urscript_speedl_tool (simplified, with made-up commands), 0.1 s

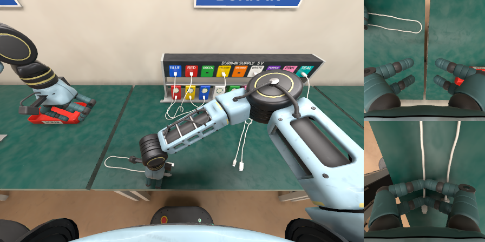R -98 521 151, -10 100 1, 15 0 99, 0, tips 19 -5 109, 19 7 109, -19 6 108, -19 -6 108. L -344 308 270, 0 100 0, -100 0 -1, 34, tips 19 25 110, 19 -25 109, -19 -25 109, -19 25 110. Base. Head 0 50. Camera 518, 0 77 64, 100 0 0

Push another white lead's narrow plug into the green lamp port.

right: speedl(in_tool([0.007, 0.000, -0.073, 0.00, 0.00, 0.00]), a=5)
right: rq_move(255)
right: set_thumb([0.000, 0.000, 0.000])
right: set_index([0.000, -0.008, -0.014])
right: set_middle([0.000, -0.012, -0.016])
right: set_ring([0.000, 0.012, -0.017])
left: speedl(in_tool([0.000, 0.000, 0.000, 0.00, 0.00, 0.00]), a=5)
left: rq_move(178)
left: set_thumb([0.000, 0.000, 0.000])
left: set_index([0.000, 0.000, 0.000])
left: set_middle([0.000, 0.000, 0.000])
left: set_ring([0.000, 0.000, 0.000])
set_base([0.000, 0.000, 0.00])
set_head([0.00, 0.00])
